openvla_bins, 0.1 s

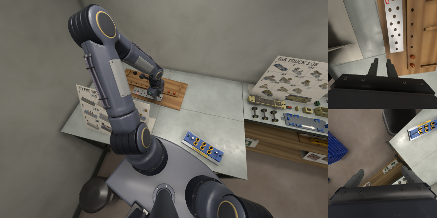R 558 211 362, 0 47 88, -62 -69 37, 110. L -46 -77 812, 0 48 88, 55 -73 40, 24. Base. Head 35 61. Camera 1577, 0 -48 -88

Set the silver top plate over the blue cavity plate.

128 128 128 128 128 128 255 116 116 135 129 123 118 55 128 128 128 128 128
